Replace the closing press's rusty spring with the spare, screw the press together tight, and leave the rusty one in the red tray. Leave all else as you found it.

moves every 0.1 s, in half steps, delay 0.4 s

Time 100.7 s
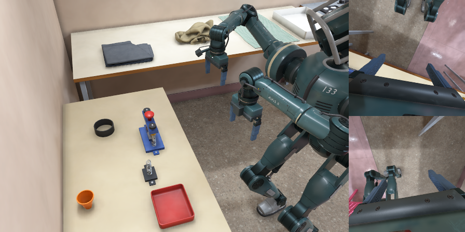C539 R542683541499600500452500588110e582634604 L558683453500600500547500412110e608640397

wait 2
R500500500500504500500
R498500502498510500500
R496502502496514498500
R496502504496520498500e498518506
R496502504494526498500
R494504504494532498500e500524510
R494504504494538496500e498524508
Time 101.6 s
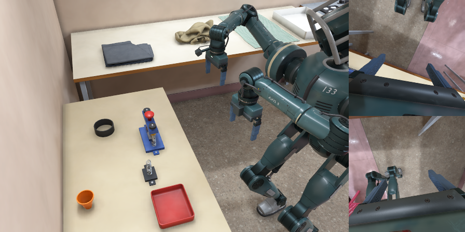C539 R542683541499600499456501590110e583634604 L558683453500600500547500412110e608640397

R492506502492542494500e496530508
R492506502492546492500e494534508
R492508500492550490500e494536508
R490508496492554490500e492538506
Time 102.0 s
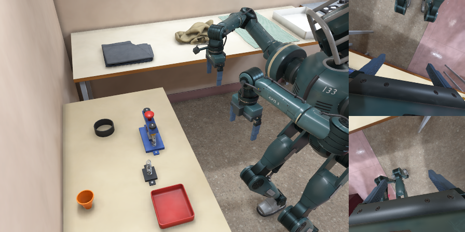C539 R541683542500600494476506597110e583638606 L558683453500600500547500412110e608640397

R490510494491554488500e490540504
R490510490491556486500e486540501
R489510486493558484500e482540497
R489510482493560480500e478542495
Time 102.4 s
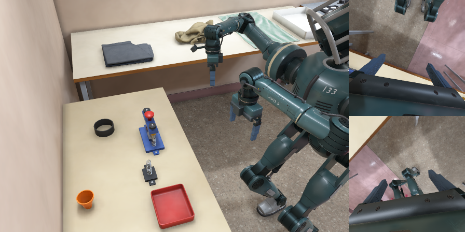C539 R539685542503599486512513598110e582645608 L558683453500600500547500412110e608640397

R489510478495560478500e475540489
R489508472497560478500
R489508468499562478500e467536481
R488504466503560478500e465528478 Le500498502
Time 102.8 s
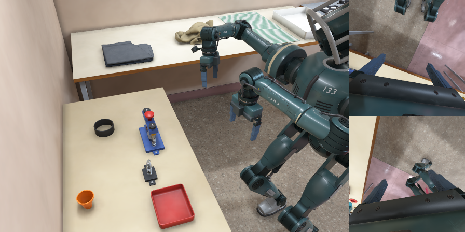C539 R536687539507597477559514580110e577656608 L558683453500600500547500412110e608640397

R488502464505558478500e463522474
R486498459507562476500e456518468
R488496457509560476500e458512468
R490494456511558479500e458506464
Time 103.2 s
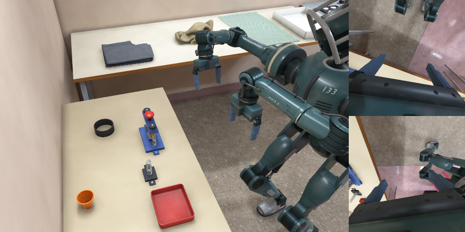C539 R534689534511595472586505551110e572662605 L558683453500600500547500412110e608640397

R492492456515556481500e460502464
R492490458517554483500e460496460
R490486460517552487500e464488462
R492484462518552489500e466480464
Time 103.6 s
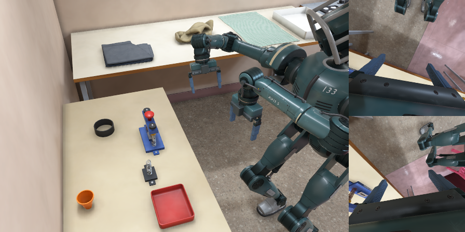C539 R531688524516594471599485504110e562666596 L558683453500600500547500412110e608640397

R492482464518552491500e468480463
R494480466518550495500e472476461 Le500502500
R495480468518548497500e476472463
R495480472518546499500e480468467
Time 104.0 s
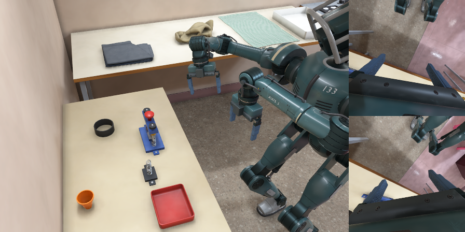C539 R529685515516596477590476463110e554664588 L558683453500600500547500412110e608639397

R493480476518544501500e482468467
R493478480516542503500e484468467
R495480482514540505500e489470472
R495482484512536505500e493470478
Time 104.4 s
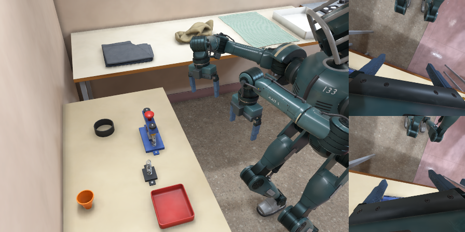C539 R528681509512598485570481431110e548658580 L558683453500600500547500412110e608640397

R495482486510532506500e495472480
R496484490510528506500e495476480
R498486492508524506500e497478484
R498488494506520506500
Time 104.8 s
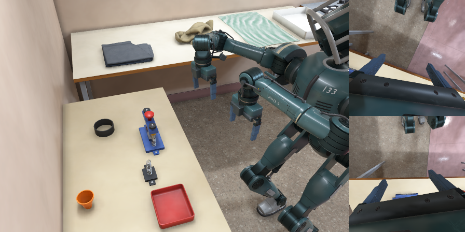C539 R527677505506600493546491412110e546651574 L558683453500600500547500412110e608639397

R498490496504514504500
R498494498502510502500
R500498498
hold
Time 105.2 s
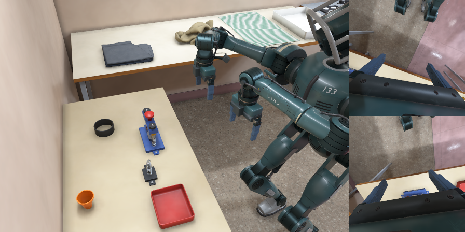C539 R526674503502600498530498405110e545647571 L558683453500600500547500412110e608640397

hold
hold
B502498499
B507494497
B514488493
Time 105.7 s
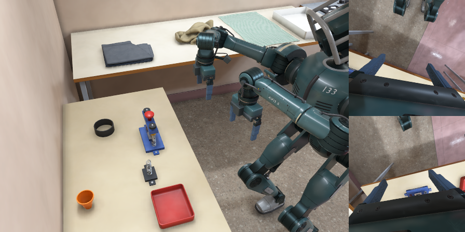C539 R526673502500600500525500403110e545646569 L558683453500600500547500412110e608640397

B520483490
B526478487
B530473485
R498500500 B535469483
B538467482
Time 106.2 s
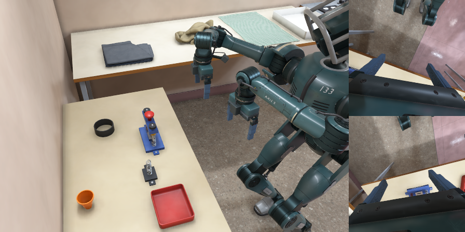C539 R521673505500600500523500403110e539646573 L553683455500600500546501411110e600640400

B540465480
B542463479
B542463479
B541463480
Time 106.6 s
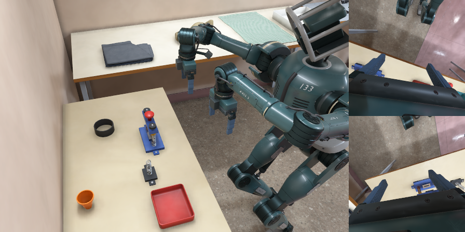C539 R504673516500600500519499402110e525646583 L533683464500600500542500409110e576640407

B540465480
B538467481
B534470483
B530473486
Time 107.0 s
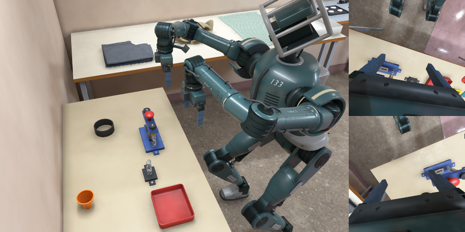C539 R482673530500600500512500401110e507646596 L507683477500600500536500407110e547640418

B524478488
B519484490
B514489493
B508494497
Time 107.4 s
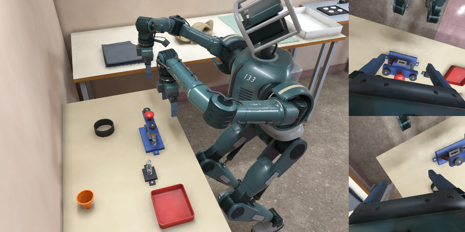C539 R463673545500600500507499400110e492646608 L486683490500600500531500405110e524640428

hold
hold
hold
hold
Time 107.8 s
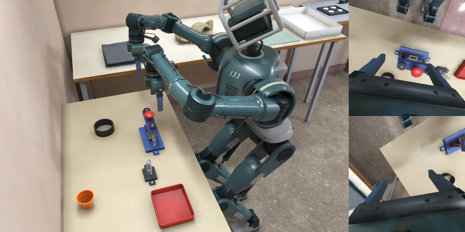C539 R455673552500600499504499400110e487646614 L476683497500600500528500404110e514640433

hold
hold
R502502490500500500497 L502500492
R505504478500500500488e495488488 L505500482
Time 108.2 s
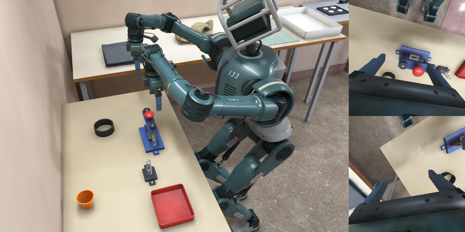C539 R455673552500600500504500400110e487646613 L476683497500600500528500404110e514640432

R510508459e495474480 L510500463
R513510441500500500486e489472468 L516500447
R516512421 L521500429
R518516407500500500481 L524500415
R521518399 L528500407
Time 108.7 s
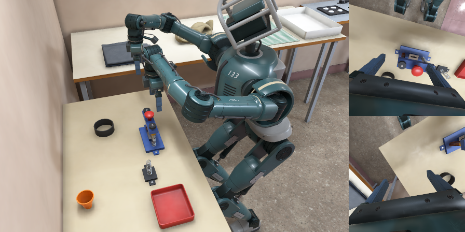C539 R455673549500600500504500400098e486643611 L477683494500600500528500404110e516640429

R521518399500500500481 L528500407
R521516401 L528500407
R521518401500500502484 L528500407e561510439
R520516409 L528500407e566504445
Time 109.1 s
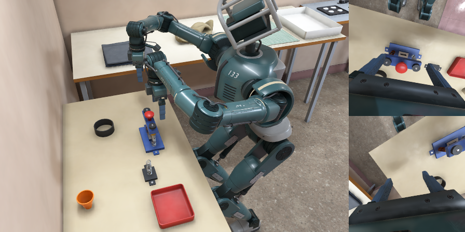C539 R459676531501600500505500400072e480640598 L481683478500600501528501404110e524642414

R516514419500500500491 L526500409e564510451
R513510435 L522500419e556514459
R510508452 L521500431
R507506470 L518500447
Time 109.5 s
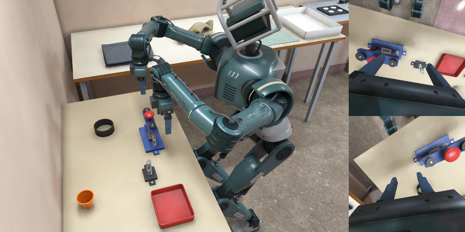C539 R463680512500600500504500400048e476639584 L487683460500600501528501404110e534644403

R503504484 L512500457
R500502492 L507500470
R500500496 L503500482
R502500498
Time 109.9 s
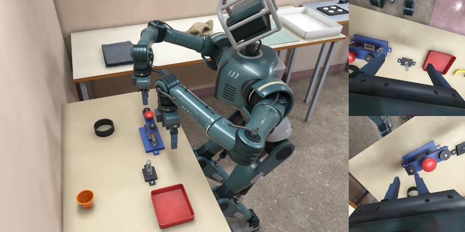C539 R466682496500600501504501400039e475639569 L492683441500600501528501404110e549647393

hold
L500500500
hold
hold
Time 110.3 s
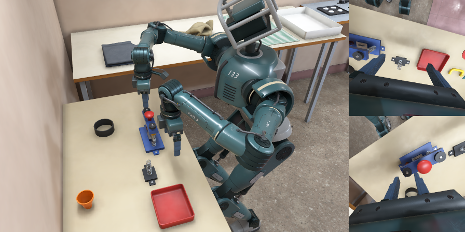C539 R467683495500600501504501400039e475639568 L494683435500600500528501404110e552648391

R500510500 L500500500500542500500
R498522500500500500497 L500500500500584500500
R498534500 L500500500500600498500e498504500
R500540500 L500500502500598500500
R500536500 L500500502500600500500
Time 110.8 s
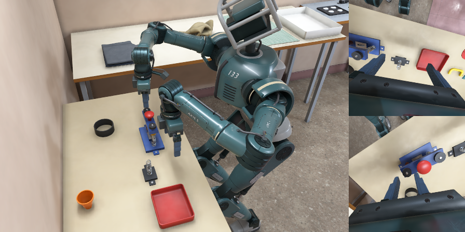C539 R467683495500600500504500400039e475639568 L494683435500600500517500401110e552649391

R498524500 L500500500500600500500e502494500
R500514500 L500500500500600500500e506486500
R500506500498500500478 L500500500500598500500
R500502500 L500500500500600500500
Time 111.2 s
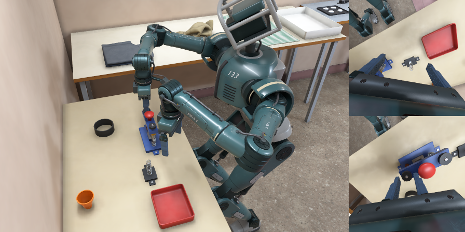C539 R467690495500600501504501400036e474642568 L494683435500600500454500411110e551650391

R500500500500498500500 L500500500500602500500
R500500500500492500500 L500500500500600500500e500500500
R500500500500480500500 L500500500500600500500e506486500
R500500500500444500500 L500500498500600500500
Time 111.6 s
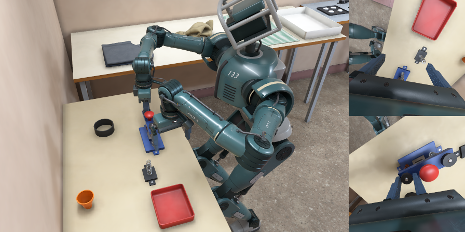C539 R467693495500600500504500400029e474644569 L494683435500600500403500475110e551650391

R500500500500408500500 L500500500500592500497
R500500500500392500500 L500500500500558500500
R500498500500388500500e498508498 L500500500500522500491
R500498500500388498500
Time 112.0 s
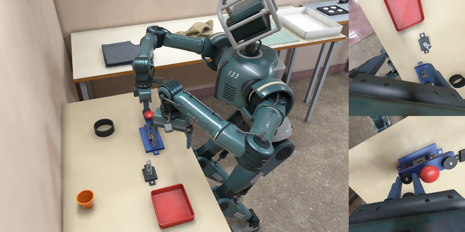C539 R466693495500600500525500403028e474645569 L494683435500600500412500548110e552649391

R500498500500388498500 L500500500500498500486
R500498500500388498500
R500498500500390498500 L500500500500500500481
R500498500500390498500 L500500500
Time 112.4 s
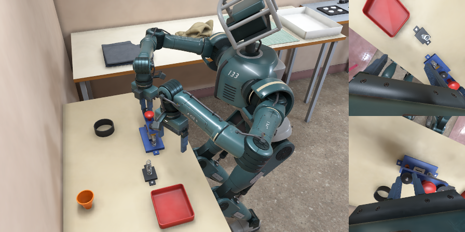C539 R466693495500600500587501452028e473647568 L494683435500600500428500569098e551650391

R500498500500388498500 L500500500500500500480
R500498500500388496500
R500496500500386498500 L500500500500500500484
R500496500500388498500
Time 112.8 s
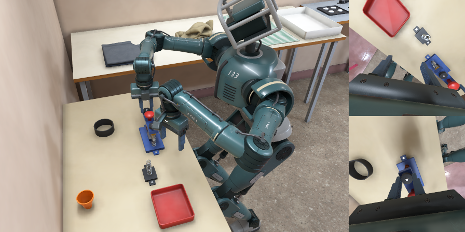C539 R467693495499600500595501532028e473650568 L494683435500600500428500569070e551650391

R500496500500388498500 L500500500500500500492
R500496500500388500500e500500498
R500496500500388500500
R500496500500388500500
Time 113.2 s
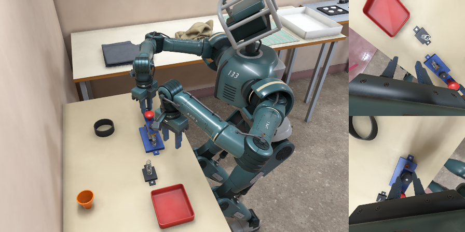C539 R467693495500600500540500592028e472652568 L494683435500600500428500569045e551650391

R500496500500386500500
R500496498500388498500
R500494498500396498500
R500496498498434500500
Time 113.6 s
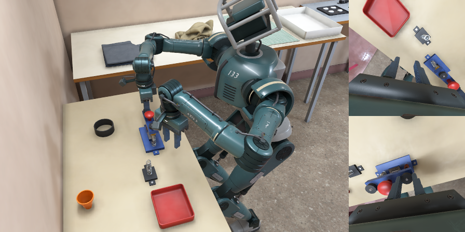C539 R467693495500600500469500595028e472653568 L494683435500600500428500569039e551650391

R500496498498478500500
hold
hold
R500496498500508500510
